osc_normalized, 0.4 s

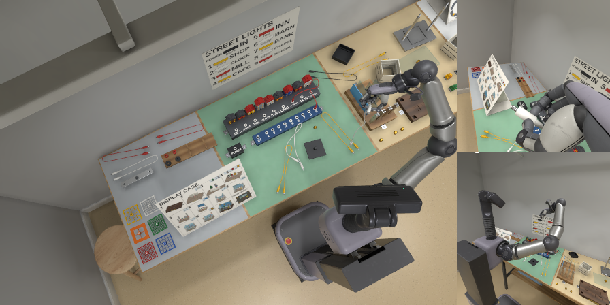R 358 -224 585, -39 48 -79, 78 63 0, 1, tips 16 29 90, 16 47 91, 6 38 53, -9 37 47. Base. Camera 129 319 1687, 28 -4 -96, -45 -89 -9

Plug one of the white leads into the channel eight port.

[0.000, 0.000, 0.000, 0.000, 0.000, 0.000, 1.00, 0.000, 0.000, 0.000, 0.000, 0.000, 0.000, 0.000, 0.000, 0.000, 0.000, 0.000, 0.000, 0.000, 0.000, 0.000]
